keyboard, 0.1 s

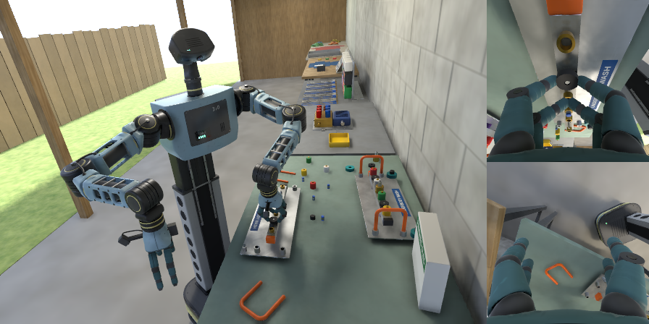R -281 577 626, 1 100 0, -26 0 97, 112, tips 18 -65 131, 19 65 131, -19 65 131, -19 -65 131. L 32 680 947, 8 95 30, -96 -1 28, 24, tips 19 19 130, 19 -21 131, -19 -5 126, -19 6 126. Base. Camera 1607, -5 43 90, 99 12 0

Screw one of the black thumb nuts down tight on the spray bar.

L> d2 s3 e12 x15 thumb 0 2 0 index 0 1 0
